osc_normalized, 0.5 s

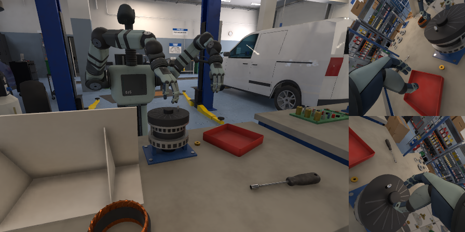R 562 86 230, 0 0 -100, 97 25 0, 53, tips 13 7 105, 20 72 106, 5 72 105, -8 34 55. L 500 312 243, 1 -1 -100, -97 25 -1, 35, tips 12 -16 105, 20 -63 105, 5 -63 105, -8 -34 56. Base. Camera 1184 -107 384, -89 30 -33, 32 95 1

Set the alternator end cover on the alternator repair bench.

[0.005, -0.033, -0.233, 0.000, 0.000, 0.000, -0.31, 0.000, 0.000, 0.000, 0.000, 0.000, 0.000, 0.000, 0.000, 0.000, 0.000, 0.000, 0.000, 0.000, 0.000, 0.000, 0.000, 0.000, 0.000, 0.15, 0.000, 0.000, 0.000, 0.000, 0.000, 0.000, 0.000, 0.000, 0.000, 0.000, 0.000, 0.000, 0.000, 0.000, 0.000]
